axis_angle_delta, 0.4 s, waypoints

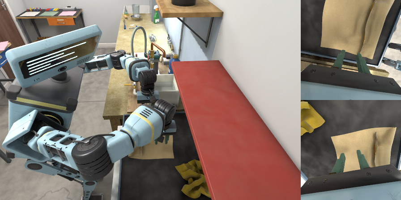R 550 -272 59, -1 0 -100, -100 10 1, 36. L 518 -87 72, -1 -18 -98, -99 10 -1, 36. Base. Camera 418 -729 746, 13 73 -67, 99 -17 0

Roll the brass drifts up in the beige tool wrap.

right position: 1.5 3.2 -0.1; rotation: -0.01 0.00 1.00 3.4
left position: 0.4 2.9 0.0; rotation: -0.03 0.14 0.99 3.3
base: 0.0 0.0 -3.0
